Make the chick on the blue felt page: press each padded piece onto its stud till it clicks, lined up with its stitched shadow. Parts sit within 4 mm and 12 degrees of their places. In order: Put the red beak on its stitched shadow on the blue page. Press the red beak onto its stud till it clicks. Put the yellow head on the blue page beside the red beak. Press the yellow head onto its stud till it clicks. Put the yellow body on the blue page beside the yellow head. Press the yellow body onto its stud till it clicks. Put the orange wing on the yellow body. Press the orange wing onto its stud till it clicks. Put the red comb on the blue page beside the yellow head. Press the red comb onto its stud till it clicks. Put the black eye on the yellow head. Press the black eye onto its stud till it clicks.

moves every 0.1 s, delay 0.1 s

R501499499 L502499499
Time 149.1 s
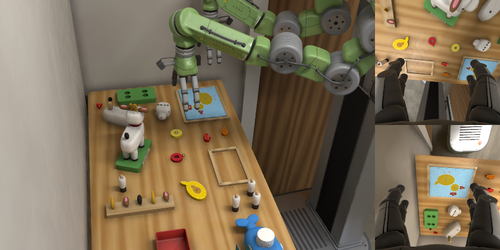C538 R521727657500600500527500404126t518426647i518574647m482574647r482426647e591692641 L499715567500600500473500596126t518574647i518426647m482426647r482574647e573669553

B503499502
B511498508
L500500499 B523495517
B534493525
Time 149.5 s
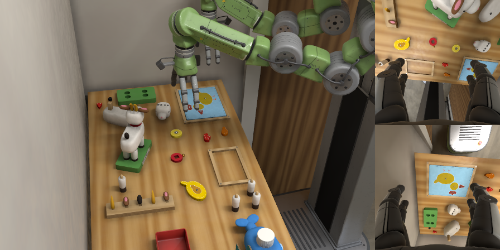C538 R519727656500600500528500404126t518426647i518574647m482574647r482426647e589692640 L498715565500600500472500596126t518574647i518426647m482426647r482574647e572669552

B542492532
B548491536
B552490539
B552490539
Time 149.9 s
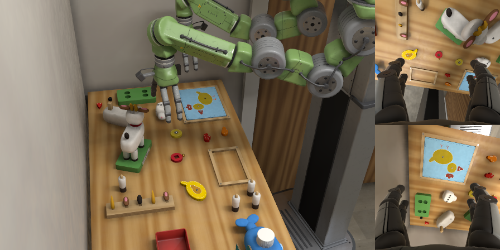C538 R494727642500600500537500407126t518426647i518574647m482574647r482426647e569692634 L481716550500600500463500593126t518574647i518426647m482426647r482574647e559669545

B548491537
B543492533
B536494527
B526495520
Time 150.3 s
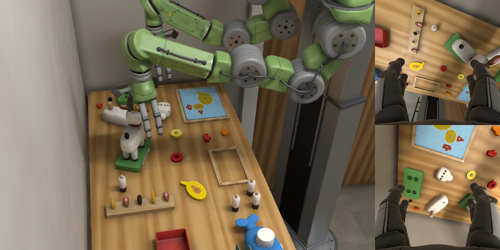C538 R469727625500600500547500411126t518426647i518574647m482574647r482426647e545692624 L467716532501600500454500589126t518574647i518426647m482426647r482574647e544669535

B514497511
hold
hold
hold
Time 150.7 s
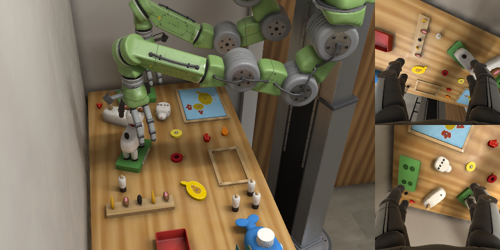C538 R463727620501600500549500413126t518426647i518574647m482574647r482426647e536692620 L463716526500600500451500587126t518574647i518426647m482426647r482574647e540669531

hold
hold
R498501498
hold
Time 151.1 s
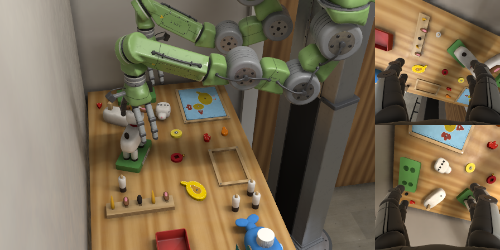C538 R464727620500600500549500413126t518426647i518574647m482574647r482426647e536692620 L464715527500600500451500587126t518574647i518426647m482426647r482574647e539669531

hold
hold
hold
R501500500t500502500i500498500m500498500r500502500 L503499499
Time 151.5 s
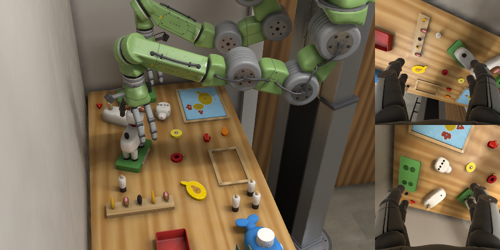C538 R464727620500600500549500413126t518426647i518574647m482574647r482426647e536692620 L464715527500600500451500587126t518574647i518426647m482426647r482574647e539669531

R498501501t500508500i500492500m500492500r500508500 L503500496
R495502504t500512500i500488500m500488500r500512500 L506500492500498500500
R492502507t500511500i500489500m500489500r500511500 L511499487500497500500
R490504510500499500500t500508499i500489499m500489499r500510499 L519499480500495500500
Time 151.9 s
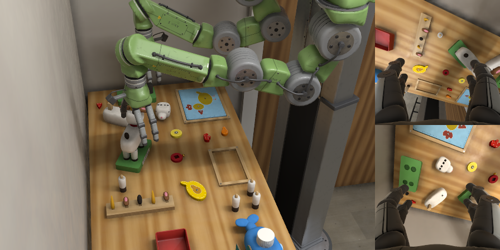C538 R462728621500600500549500413111t518436647i518563647m482563647r482437647e535693620 L465715525500600500450500587126t518574647i518426647m482426647r482574647e540670530

R488506512t500505500i500489500m500489500r500511500 L525499473500493500500
R486508512500499501500t500505500i500489500m500489500r500511500 L530500466500492500500
R485510512t500506500i500488500m500488500r500512500 L534500461500490500500
R485513512501499501500t500507500i500489500m500489500r500511500 L536500458500489499500
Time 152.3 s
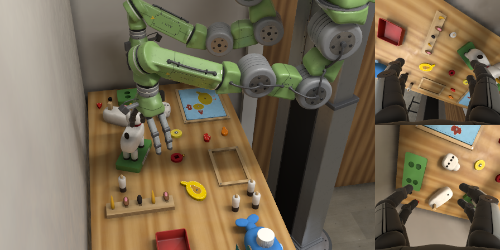C538 R456731626501600499550499413090t518444647i518550647m482550647r482450647e529694622 L476715513499600500441499581126t518574647i518426647m482426647r482574647e548672526

R485515511t500508500i500489500m500489500r500511500e487505503 L537499456500488499500e523507486
R484517510500499501500t500509500i500488500m500488500r500512500e494500502 L538500456500487499500e521511486
R483518509t500509500i500488500m500488500r500512500e496497502 L538500456500487499500e519513486
R483519509t500509500i500495500m500495500r500506500e495497502 L537500457500487499500e517509487
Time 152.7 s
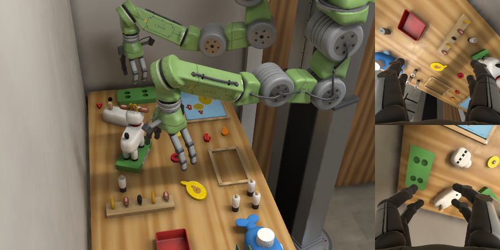C538 R449739631500600500551499414065t518455647i518536647m482536647r482464647e524696623 L491715495499600501428499569126t518574647i518426647m482426647r482574647e559676521

R482519509500499500500t500510500i500495500m500495500r500505500e494497502 L535500459500487499500e516505488
R482520509t500512500i500496500m500496500r500504500e492497502 L532500463499488499500e514503489
R482520508t500504499i500492498m500492498r500508498e492497502 L527500469499489499500e510504491
R481519507501499501500t500514497i500476493m500476493r500524493e492497502 L521500477500492499500e506503492
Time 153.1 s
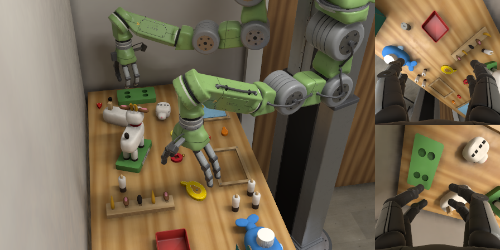C538 R441747634501600499552499415046t518468647i518530647m482530647r482470647e518694625 L504715478499600500417499555126t518574647i518426647m482426647r482574647e566679516

R480517506t500503500i500501500m500501500r500499500 L515500484500494499500
R481515504t500510498i500492498m500492498r500508498 L509500490
R481513504t500497501i500512503m500512503r500488503 L505499495
R481511503500499501500i500508502m500508502r500492502
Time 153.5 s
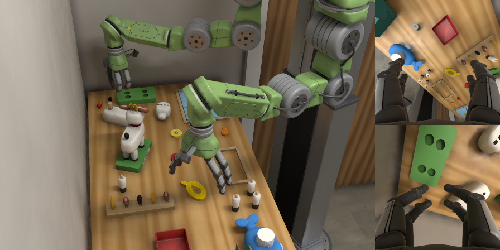C538 R433754637501600500553500415027t518477645i518519644m482519644r482481644e510693626 L509715472500600500413500549126t518574647i518426647m482426647r482574647e569680513

R481509502
R481508501500499501500t500498501
R481508500500499501500
R481511499
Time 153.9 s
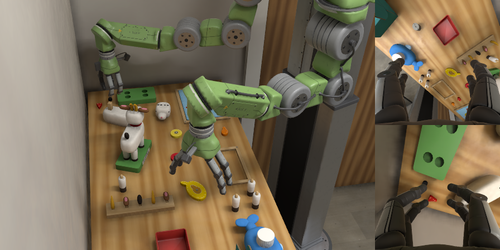C538 R424759637501600500554500416040t518472646i518528647m482528647r482472647e502692627 L509715472500600500413500549126t518574647i518426647m482426647r482574647e569679513

R482513498500499501500 L501500500
R484513498
R488512498
R492510498
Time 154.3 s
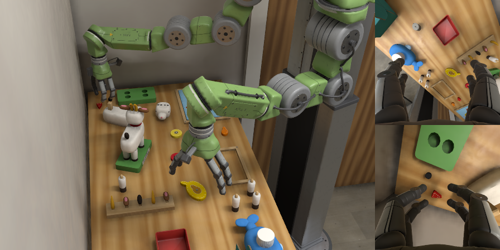C538 R417765637500600500555500416041t518472647i518528647m482528647r482472647e493691628 L509715472500600500413500549126t518574647i518426647m482426647r482574647e569679513

R497507498
R500503499
hold
hold
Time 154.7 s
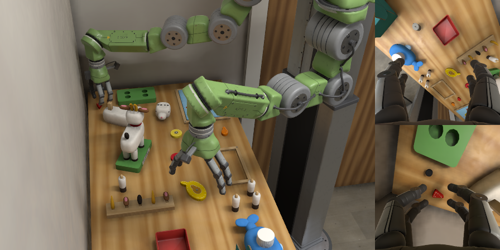C538 R415768637500600500555500416041t518472647i518528647m482528647r482472647e490691628 L509715472500600500413500549126t518574647i518426647m482426647r482574647e569679513

hold
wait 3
R503498500 L503499500
hold
R502498500
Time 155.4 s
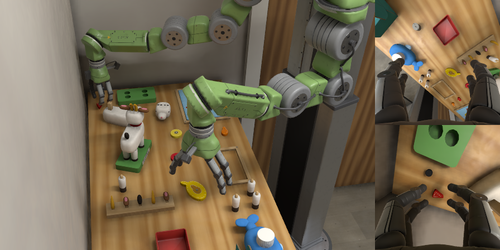C538 R415767636500600500555500416041t518472647i518528647m482528647r482472647e491691628 L510715472500600500413500549126t518574647i518426647m482426647r482574647e569679513

hold
L501500500500499500500
hold
R500501499
R499503498
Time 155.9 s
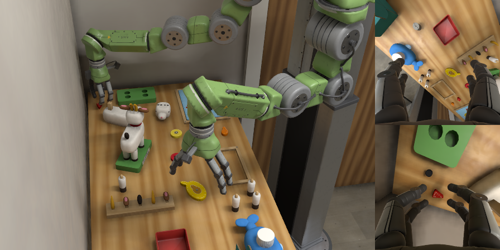C538 R415767637500600500555500416041t518472647i518528647m482528647r482472647e491691628 L510715472501600500413500548126t518574647i518426647m482426647r482574647e569679513

R500506498
R501509499
R501511500
R501511500t500503500i500497500m500497500r500503500
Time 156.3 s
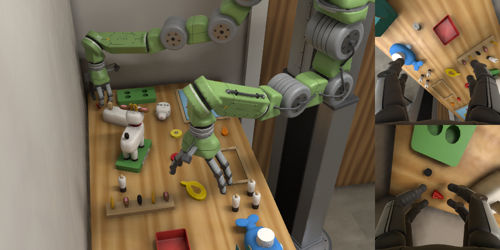C538 R414770636500600500555500416041t518472647i518528647m482528647r482472647e490691627 L510715472501600500413500548126t518574647i518426647m482426647r482574647e569679513

R501509500500501500500t500509500i500491500m500491500r500509500
R502506500t500512500i500488500m500488500r500512500
R501502500500500500500t500503500i500498500m500498500r500502500
Rt500505499i500492498m500492498r500508498
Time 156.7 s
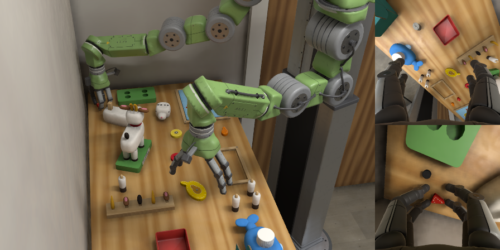C538 R414774636500600500554500416025t518480647i518521647m482521647r482478647e489692628 L510715472501600500413500548126t518574647i518426647m482426647r482574647e569679513

Rt500510496i500485495m500485495r500515495
R502500499t500515494i500479492m500479492r500522492
Rt500512495
Rt500505499i500493498m500492498r500508498
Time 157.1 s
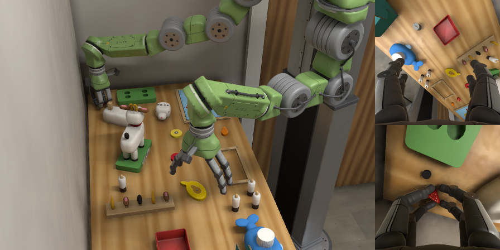C538 R414775636500600500555500416000t518490643i518507642m482508643r482493643e489692628 L510715472501600500413500548126t518574647i518426647m482426647r482574647e569679513

Rt500502500i500499500m500497500r500501500
Ri500499501m500498500
Rt499499500i500503501m500501500r500497501
R501497500t499498501i500504502m500503501r500496502
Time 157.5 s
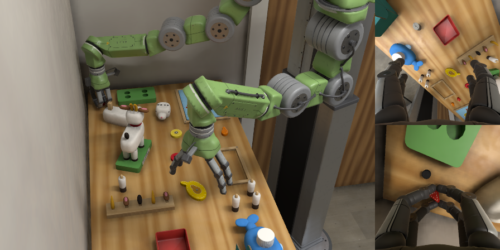C538 R414775636500600500555500416000t519491644i518506643m482507643r482494643e489692628 L510715472501600500413500548126t518574647i518426647m482426647r482574647e569679513

R501496500t499497502i500505502m500504502r500495502
R502493500t500499501i500502501m500502501r500498501
R503490500i500501501r500499501
R505486500500498500500i500501501r500499501
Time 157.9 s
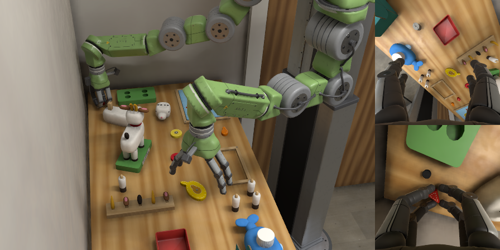C538 R414774636501600500555500416006t518488645i518510645m482510645r482490645e489692628 L510715472501600500413500548126t518574647i518426647m482426647r482574647e569679513

R510485500500495500500t500499501i500502501m500501501
R515483500500492500500t500497501i500504501m500504501r500496501
R521483500500489500500i500504501m500504502r500496501
R519486500500490500500m500503501 L502499499
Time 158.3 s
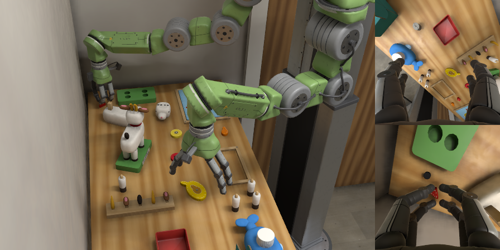C538 R418768636500600500560500420008t518487646i518512646m482511645r482489646e494693627 L510715472501600500413500548126t518574647i518426647m482426647r482574647e569679513

R511493500
hold
hold
R499500499499498501500t500498500i500502500m500502500r500498500
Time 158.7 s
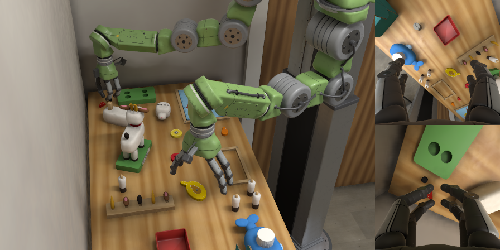C538 R423764636500600500567500426013t518486646i518514646m482514646r482486646e499694627 L510715472500600500413500548126t518574647i518426647m482426647r482574647e569679513

R497500499497495503500t500493500i500508500m500508500r500493500
R492501498494489506500t500493500r500493500
R488502497491484509500
R485503497489482509500
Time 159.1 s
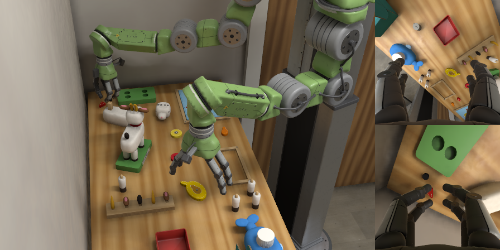C538 R420765636496600495573500431024t518480646i518520646m482520646r482481646e499694628 L510715472501600500413500548126t518574647i518426647m482426647r482574647e569679513

R485503497489482508500
R488501498491487506500
R493500498494492504500
hold
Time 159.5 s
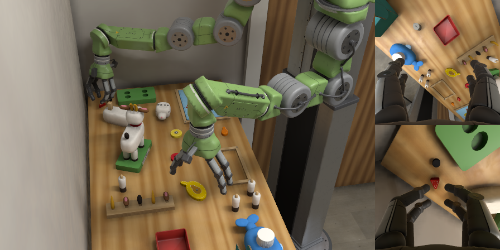C538 R414766634489597479587499450028t518478646i518522646m482522647r482478646e496694632 L510715472501600500413500548126t518574647i518426647m482426647r482574647e569679513

hold
R502498499500500501500
hold
R501499500
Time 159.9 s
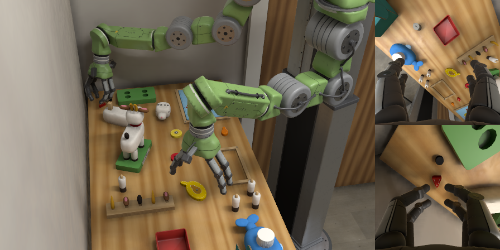C538 R413766634488596476588500453028t518478646i518522646m482522647r482478646e496694632 L510715472500600500413500548126t518574647i518426647m482426647r482574647e569679513

hold
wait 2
R501504500500501500500e499506500 Le499499499
R501510500500502500500
R501514500
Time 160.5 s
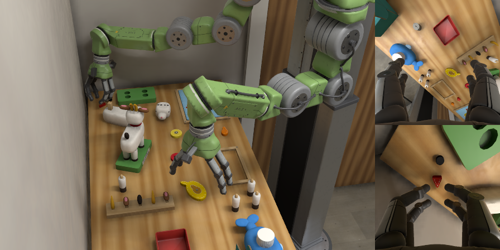C538 R413767634487596476588500453028t518478646i518522646m482522647r482478646e496695632 L510715472500600500413500548126t518574647i518426647m482426647r482574647e569679513

R500511500t500502500i500498500m500497500r500502500
R501510500t500508500i500492500m500492500r500508500
R501506500t500504500i500497500m500497500r500503500
R502502500t500504499i500493498m500493498r500507498
